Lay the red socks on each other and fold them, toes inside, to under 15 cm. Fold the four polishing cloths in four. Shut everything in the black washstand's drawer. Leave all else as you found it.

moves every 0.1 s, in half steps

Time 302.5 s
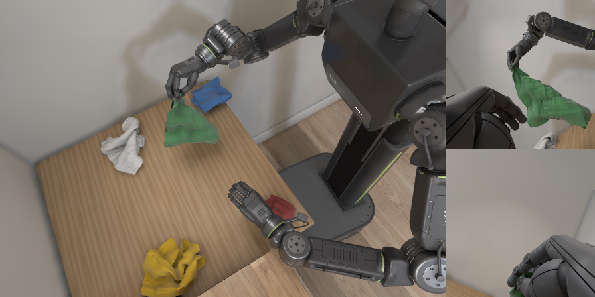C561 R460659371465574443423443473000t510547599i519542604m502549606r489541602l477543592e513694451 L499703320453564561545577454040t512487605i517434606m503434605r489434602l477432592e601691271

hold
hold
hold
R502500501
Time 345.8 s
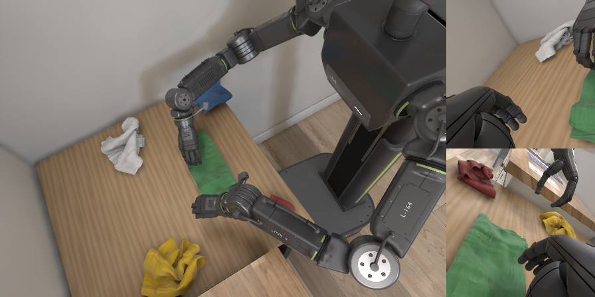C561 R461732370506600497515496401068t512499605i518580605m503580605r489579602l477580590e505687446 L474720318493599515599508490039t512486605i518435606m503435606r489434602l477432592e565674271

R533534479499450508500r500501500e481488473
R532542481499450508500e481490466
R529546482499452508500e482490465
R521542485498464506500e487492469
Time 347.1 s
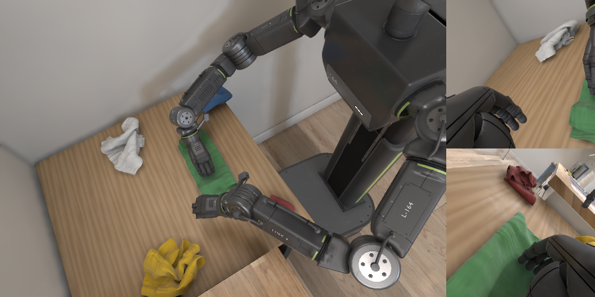C561 R466745366501600498546498411070t513498604i518580605m503580605r489580602l477580590e501685439 L474720318493599515599509490039t512486605i518435606m503435606r489434602l477432592e565674271

Rt500504500i499498500m500498500r500498500l500498501
Rt500511501i499495500m500497500r500494500l500495502
Rt501521501i499490501m500494500
Rt501528499i500487500m500492500r500495500l500496501
Rt501528498i500488500m500492500r500497500l500497501
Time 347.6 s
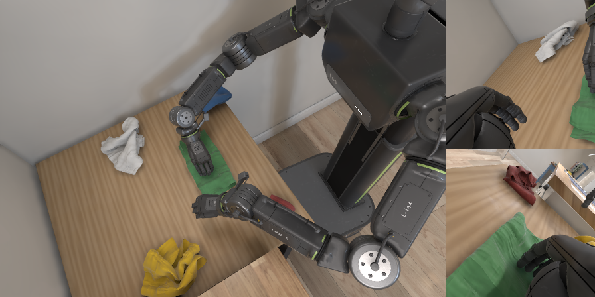C561 R466745366501600498546498411054t512506605i517571606m503575605r489574602l477575592e501685439 L474720318493599515599509490039t512486605i518435606m503435606r489434602l477432592e565674271

Ri500491499m500494500r500495500l500496500
Rt501513497i500493499m500493499r500494500l500496500
Rt501501500i500498500m500496500r500496500l500498500
Rt500488501i500504500m500501500r500501500l500502500
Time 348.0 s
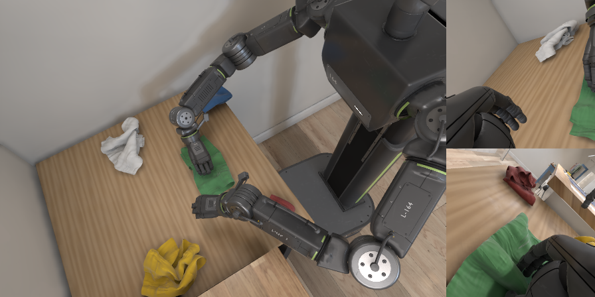C561 R466745365501600498546497411026t513526602i517563605m503567604r489569602l477571592e501685439 L474720318493599515599509490039t512486605i518435606m503435606r489434602l477432592e565674271

Rt499480502i500509500m500506501r500505500l500504500
Rt499480501i500510500
Rt499480501i500509500m500505500
Rt500483500i500503500m500502500
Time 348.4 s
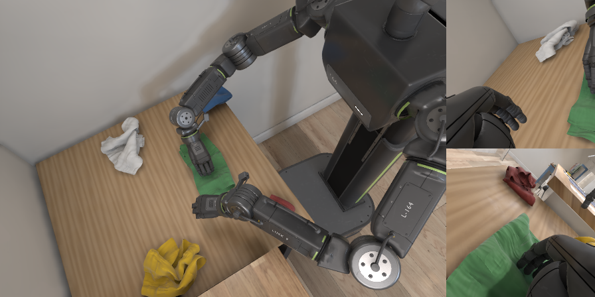C561 R467745365501600498546497411049t512512604i517573605m503573605r489573602l477575592e501685439 L474720317493599515599509490039t512486605i518435606m503435606r489434602l477432592e565674271

Rt500485500
Rt501496500i500497500m500497500r500498500l500498500
Rt501507500m500499500r500495500l500495500
Rt501522499i500492500m500496500
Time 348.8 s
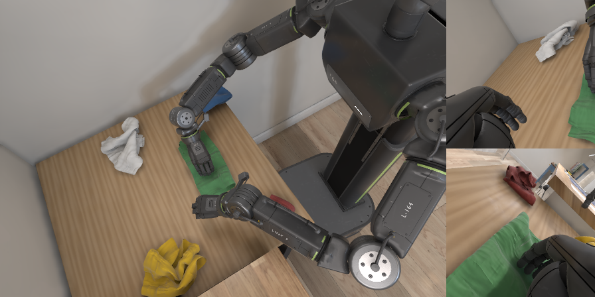C561 R467745365501600498546498411058t512502604i517573605m503573605r489572602l477573592e501685439 L474720318493599515599509490039t512486605i518435606m503435606r489434602l477432592e565674271

Rt503534495i500486499m500493499
Rt504540490i500482497m500490498r500498500l500499500
Rt503529491i500485497m500489498r500494500l500495500
Rt501508498i500491499m500491500r500490500l500490500
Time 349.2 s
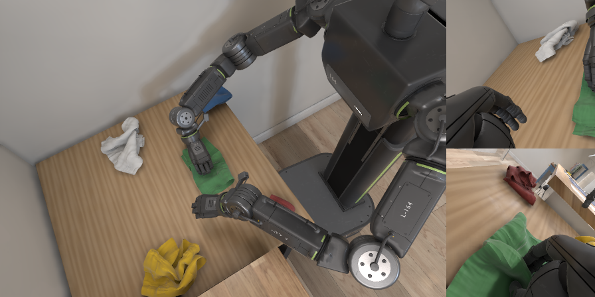C561 R466745365501600498546497411007t515540597i517556603m503563603r489567602l477569592e501686439 L474720318493599515599508490039t512486605i518435606m503435606r489434602l477432592e565674271

Rt499494504i500497501r500489500l500489500
Rt498490505i500500501r500491500l500492500
Rt499490504i500501501m500499501r500496500l500497500
Rt499487504i500506501m500503501r500503500l500503500
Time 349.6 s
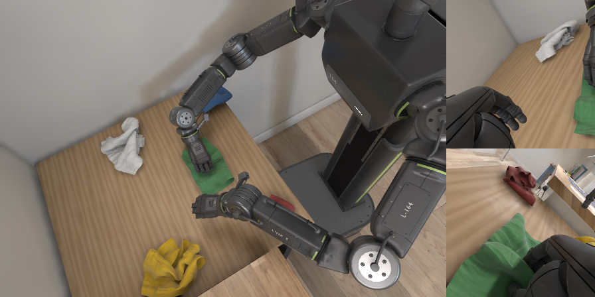C561 R467745365501600497546497411009t514534601i517554604m503558604r489556602l477558592e501686439 L474720318493599515599509490039t512486605i518435606m503435606r489434602l477432592e565674271

Rt499483503i500510501m500506501r500509500l500509500
Rt499483502i500512501m500507501r500510500l500510500
Rt499482502i500510501m500507501
Rt500483501i500507500m500505500
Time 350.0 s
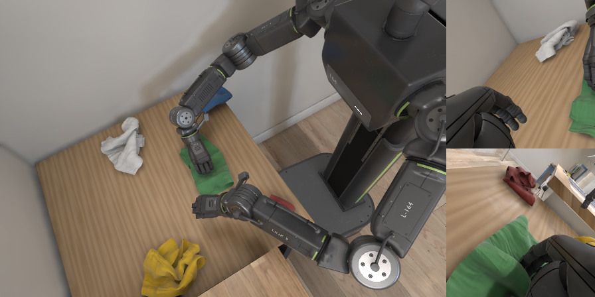C561 R467745365501600497546497411029t513522603i517563605m503564605r489564602l477567592e501685439 L474720318493599515599509490039t512486605i518435606m503435606r489434602l477432592e565674271

Rt500485501i500505500m500504500
Rt500487500i500501500
Rt500500501m500501500r500496500l500496500
Rt501513499i500494500m500497500
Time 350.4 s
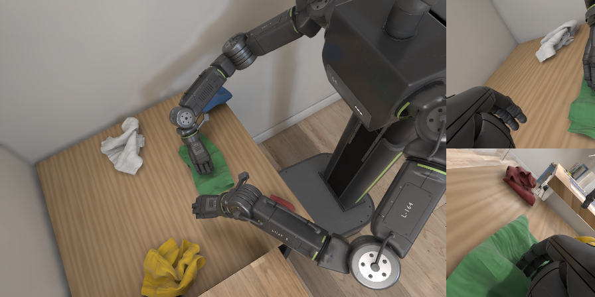C561 R467745365501600498546498411044t512511604i517568605m503568605r489566602l477568592e501685439 L474720318493599515599509490039t512486605i518435606m503435606r489434602l477432592e565674271

Rt502527495i500487499m500493499l500496500
Rt504538487i500481496m500489498
Rt504533486i500482495m500489497r500497500l500497500
Rt502515494i500488497m500491499r500494500l500494500
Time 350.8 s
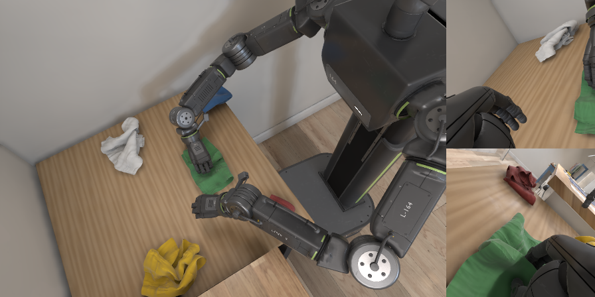C561 R466745365501600498546497411002t515542597i518554603m503558603r489562602l477563592e501686439 L474720318493599515599508490039t512486605i518435606m503435606r489434602l477432592e565674271

Rt500499502i500496500m500496501r500493500l500493500 L502498501
Rt499496503i500497500m500499501
Rt499492504i500499500m500500501r500498500l500499500
Rt498485505i500503501m500502501r500502500l500502500
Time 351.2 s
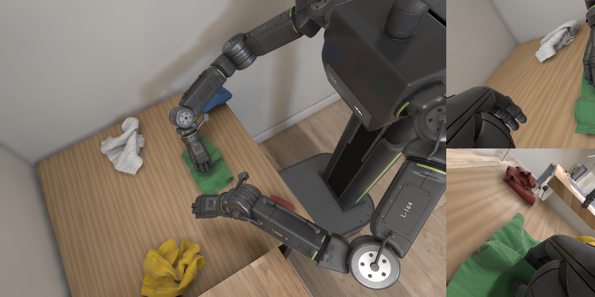C561 R466745365501600497546497411003t514539599i518553604m503555604r489555602l477557592e501686439 L474720318493599515599509490039t512486605i518435606m503435606r489434602l477432592e565674271

Rt498481505i500506501m500504501r500504500l500504500
Ri500506502r500504500
Rt499487503i500507502m500505502
Rt500491502i500502501m500501501r500499500l500499500
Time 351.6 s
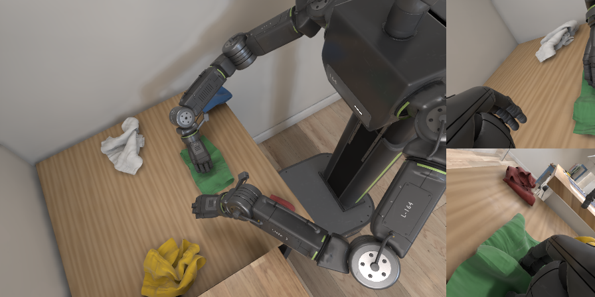C561 R467745365501600497546497411020t512525603i518558605m503559605r489559602l476561592e501685439 L474720318493599515599509490039t512486605i518435606m503435606r489434602l477432592e565674271

Rt500492502i500501501
Rt500497501i500498500m500498500r500497500l500497500
Rt501503500i500497500r500495500l500495500
Rt502515496i500491498m500495499r500495500l500495500
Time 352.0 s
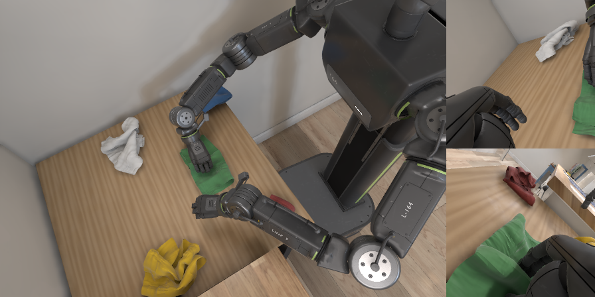C561 R467745365501600498546497411021t512524604i518558606m503558605r489556602l476558592e501685439 L474720318493599515599509490039t512486605i518435606m503435606r489434602l477432592e565674271

Rt503525490i499486495m501493497r500496500
Rt503528487i499484494m501492497r500497500l501497500
Ri499487495m500493498r500497500l501497500
Rt503519490
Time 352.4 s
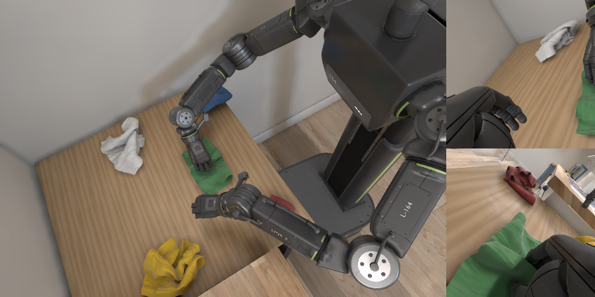C561 R466745366501600497546497411001t514538600i517551604m503552604r489551602l477553592e501685439 L474720318493599515599508490039t512486605i518435606m503435606r489434602l477432592e565674271

Rt503521488i500486495m500493498
Rt503522487i500484494m501492498r500498500l500498500
Rt504523486r500498500
Ri500483493m500492497r500498500l500498500
Rt504524486i501482493m500492497r500498500l500498500
hold
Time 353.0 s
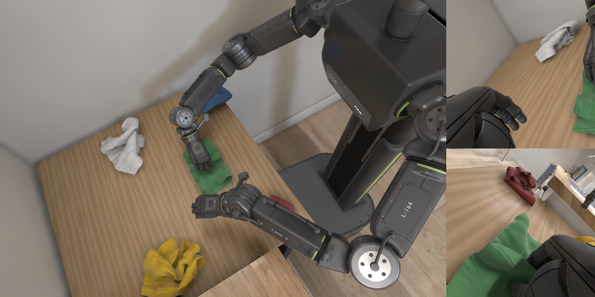C561 R466745366501600497546497411000t513538601i514551604m503551604r489548602l477550592e501685439 L474720318493599515599509490039t512486605i518435606m503435606r489434602l477432592e565674271

hold
Rt505525485i503481493m500492497r500498500l500499500
hold
Ri502480492m501491497l500499500
Rt503526484m501490496r500498500l500498500
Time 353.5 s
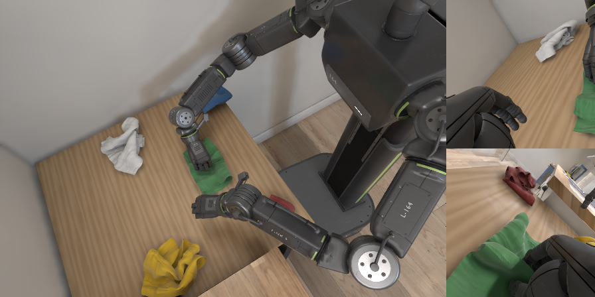C561 R466745365502600497546497411000t513538601i516551605m504550605r489546602l477548592e501685439 L474720318493599515599509490039t512486605i518435606m503435606r489434602l477432592e565674271

hold
R501504503
hold
hold
R501490503497502501500 L504496500500510506500
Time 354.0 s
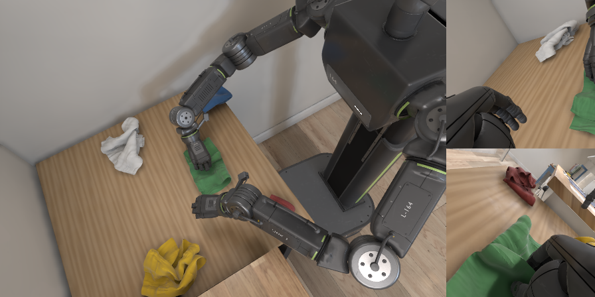C561 R467745366502600497546497412000t512538601i513551605m503550605r489545603l477547592e501685439 L474720318493599515599509490039t512486605i518435606m503435606r489434602l477432592e565674271

R501476503496502500500 L508494497501520513500
R503462503493504501500t505526484 L509492495501526520500
R504454502493504501500i503479491 L511492494500528522500
R504452502493504501500 L513492495502530522500
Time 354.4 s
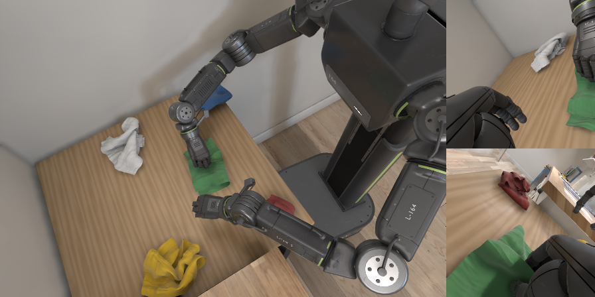C561 R467740366501600494545494411000t514539601i517551605m503550605r489545603l477547592e502685442 L474719317486598516596518477039t512486605i518435606m503435606r489434602l477432592e568674269

R503454503491504501500 L513492495502530520500
R501454503491504501500 L510492496502530520500e514480482
R500452504491506501500t503527483m500490495 L511492494502530520500
R495442507490516502500 L511492494505532519500
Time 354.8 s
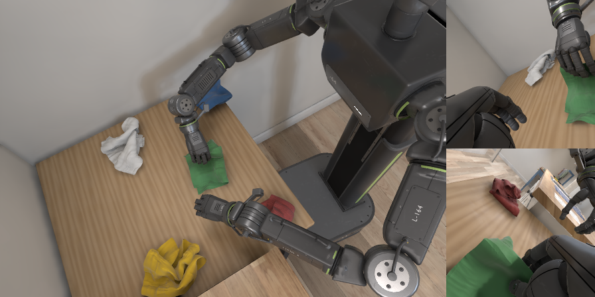C561 R466733366500599490543491410000t515538601i520551605m504550605r489545603l477547592e502683446 L476718316479596520589527463039t512486605i518435606m503435606r489434602l477432592e571671266

R490434513488526504500 L512494492509534519500
R485426515485534505500l500499500 L509492493511534520500
R483422519485538505500 L508492492513534521500
R481420520485538505500 L509492493514536519500
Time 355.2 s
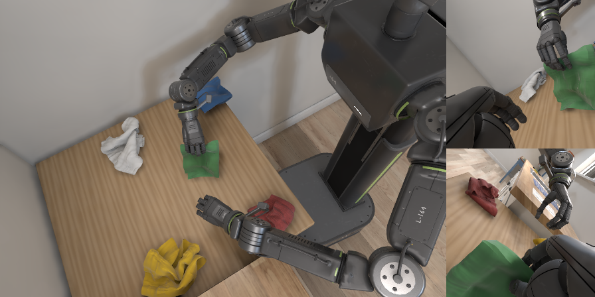C561 R464721368495598483526484405000t515539601i520551605m503550605r489545603l477546592e503681454 L477717315474592530576539448039t512486605i518435606m503435606r489434602l477432592e574671265

R481420520485538505500m501489495 L509492493514536519500
R482420518485538505500e510470550 L509492493516538519500
R483424519485538505500 L509492495516536519500
R490446513r500499500 L508494497511526515500
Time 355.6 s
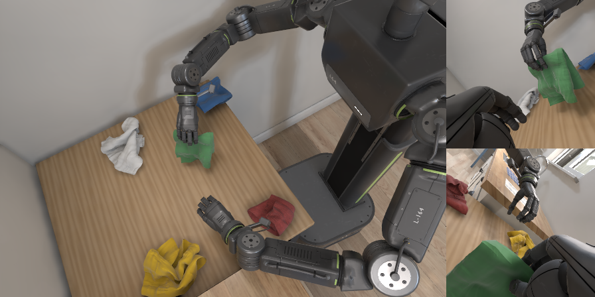C561 R460709371488597477506478403000t515539601i520551605m503551605r489545603l477546592e505677462 L478716314473586543560550438039t512486605i518435606m503435606r489434602l477432592e575678268

R494468508493516501500
hold
hold
hold
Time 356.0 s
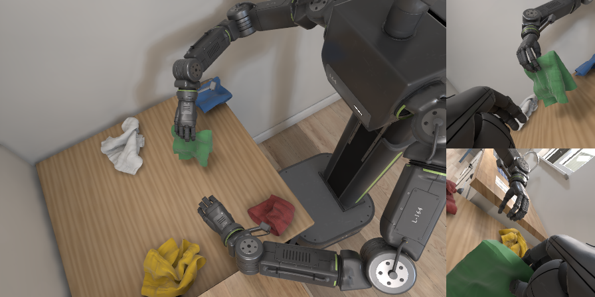C561 R459706371487596475502475403000t515539601i520551605m503551605r489544603l477546592e506675465 L478715314472585545556553436039t512486605i518435606m503435606r489434602l477432592e574680270

hold
hold
hold
hold
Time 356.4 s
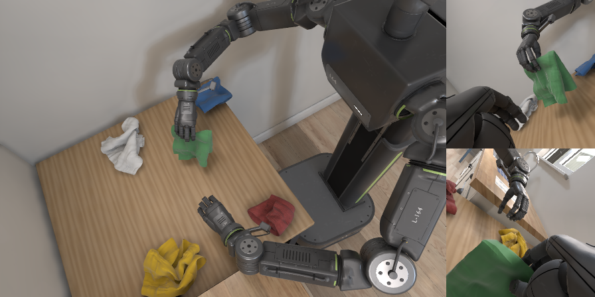C561 R459706371487596475502475403000t515539601i520551605m503551605r489544603l477546592e506675465 L478715314472585545556553436039t512486605i518435606m503435606r489434602l477432592e574680270

hold
hold
hold
Re505524487
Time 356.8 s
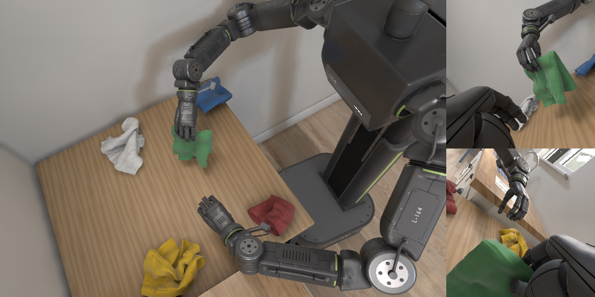C561 R459706371487596475502475403000t515539601i520551605m503551605r489544603l477546592e506675465 L478715314472585545556553436039t512486605i518435606m503435606r489434602l477432592e574680270

Re515550474
R503500499e525570461
Re532580448
Re535584437
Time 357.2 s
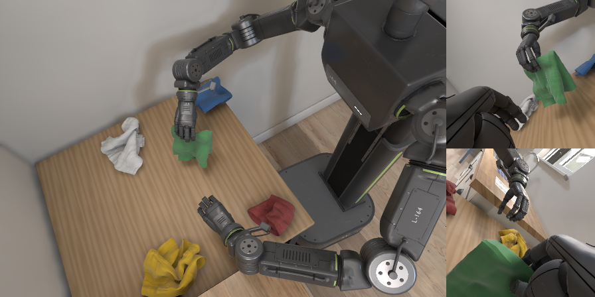C561 R459706371487596475502475403000t515539601i520551605m503551605r489544603l477546592e509684460 L478715314472585545556553436039t512486605i518435606m503435606r489434602l477432592e574680270

Re537582426
R503500503e535572426
Re526548443
hold
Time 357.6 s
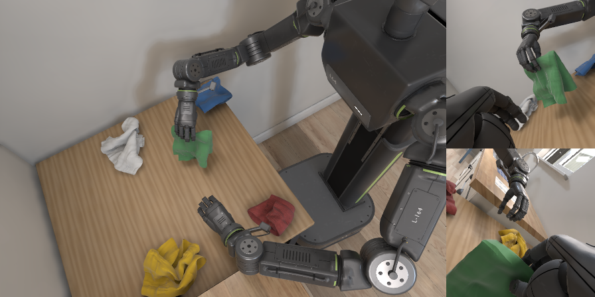C561 R459706371487596475502475403000t515539601i520551605m503551605r489544603l477546592e515696450 L478715314472585545556553436039t512486605i518435606m503435606r489434602l477432592e574680270

R502500501502500501500
R502500501
hold
hold
R497498507500514500500e502498516
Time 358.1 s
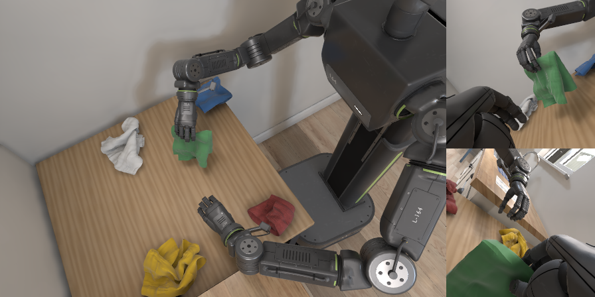C561 R459706371487596476502476403000t515539601i520551605m503551605r489544603l477546592e515697448 L478715314472585545556553436039t512486605i518435606m503435606r489434602l477432592e574680270

R491498516499530497500e507494531
R489500521497542497500e514498534
R486500524497546497500 L501498503
R486502524496548498500
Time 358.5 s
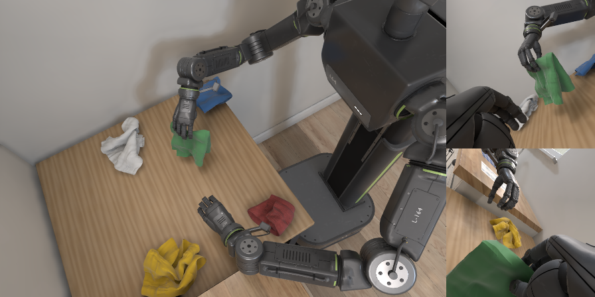C561 R457707374484596478484475405000t514539601i520551605m503551605r489544603l477546592e517696453 L478715314472585545556553436039t512486605i518435606m503435606r489434602l477432592e574680270

R486502524499548497500
R486502524499548497500
R484500524497548497500
R484500524497548497500
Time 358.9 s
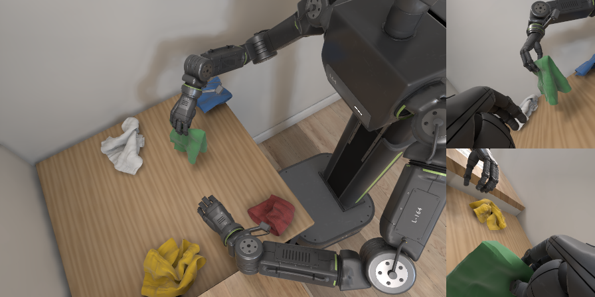C561 R455707377481596481462475411000t514539601i520551605m503551605r489544603l477546592e521699455 L478715315472585545556553436039t512486605i518435606m503435606r489434602l477432592e574680270

R485500522497548497500
R486502524499548497500
R486500524499548497500
R486500524499548497500
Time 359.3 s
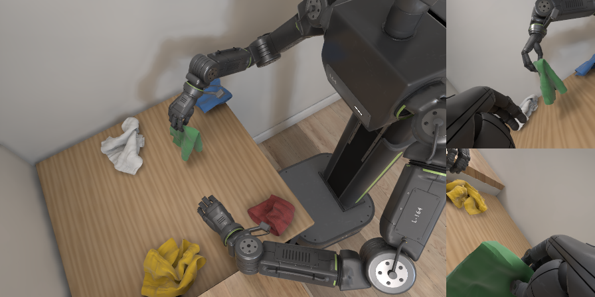C561 R452707382478597486437475426000t514539601i520551605m503551605r489544603l477546592e524701453 L478715315472585545556553436039t512486605i518435606m503435606r489434602l477432592e574680270

R484500524499548497500
R484500524498548499500
R486504523499546497500
R496512524498534499500
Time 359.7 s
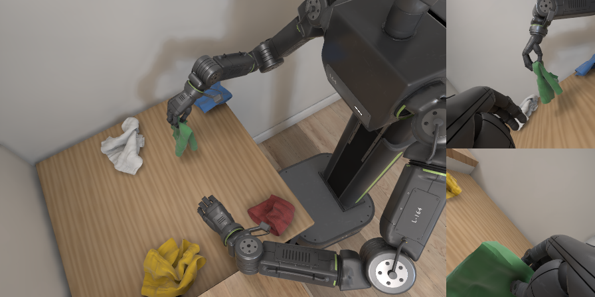C561 R449708386477597491420475445000t513539601i520551605m503551605r489544603l477546592e526704449 L478715315472585545556553436039t512486605i518435606m503435606r489434602l477432592e574680270

R512524529
R548536541
R580544552
R590546554
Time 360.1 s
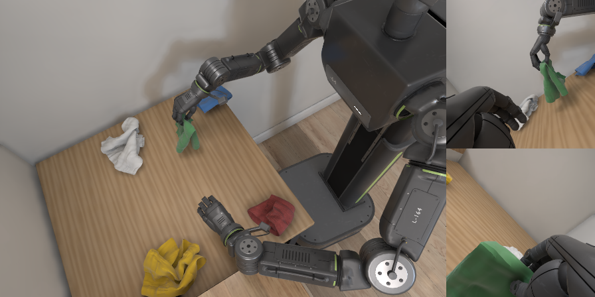C561 R454713391476597492415475453000t513539601i520550605m503551606r489545603l477546592e534707453 L478716314472585545556553436039t512486605i518435606m503435606r489434602l477432592e574681270

R584540548
R572538541
R569538537
R579550544e599496539
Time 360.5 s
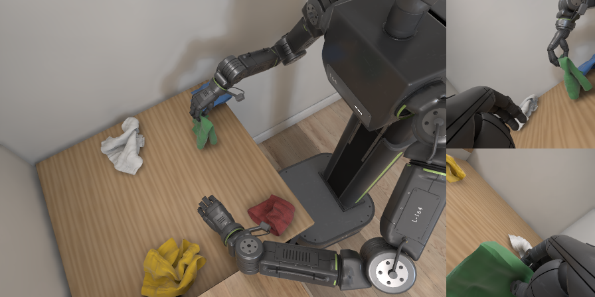C561 R466719398476597492416475453000t513539601i520550605m503551606r489545603l477546592e549707461 L478715315472585545556553436039t512486605i518435606m503435606r489434602l477432592e574681270

R592564551501500498500e618486544
R600578556495498496500
R600586556492498494500
R591584553
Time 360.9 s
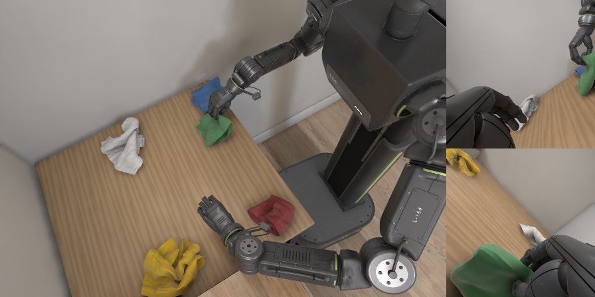C561 R481731406477597490416475453000t513539601i520550605m503551606r489545603l477546592e568704469 L478715315472585545556553436039t512486605i518435606m503435606r489434602l477432592e574680270

R579576545
R563560535
R549544527
R532526517
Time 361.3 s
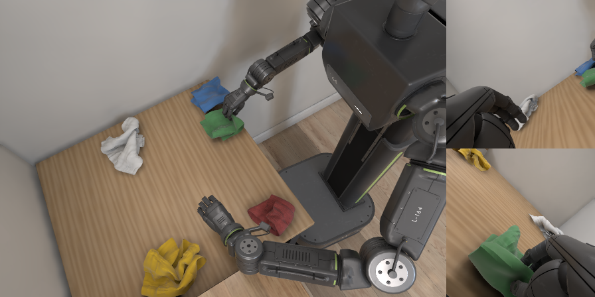C561 R492741412478597488415475453000t513539601i520550605m503551606r489545603l477546592e581699473 L478715315472585545556553436039t512486605i518435606m503435606r489434602l477432592e574681270

R518512509
hold
hold
hold
